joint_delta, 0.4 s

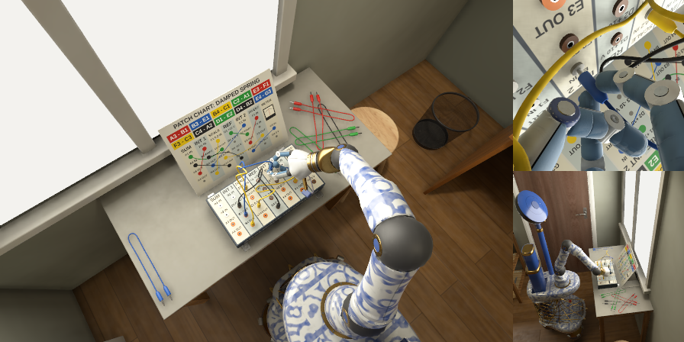R joints 23 17 -7 118 69 55 -122, 534 -53 82, 54 55 -64, 45 46 77, 17, tips 0 28 102, 10 1 144, -11 -3 143. Torso joints 330. Base. Camera 262 207 995, 30 -22 -93, -58 -82 1

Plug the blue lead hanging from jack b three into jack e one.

R500503502507510496490505t500500500i475496484m523498488 B500500500
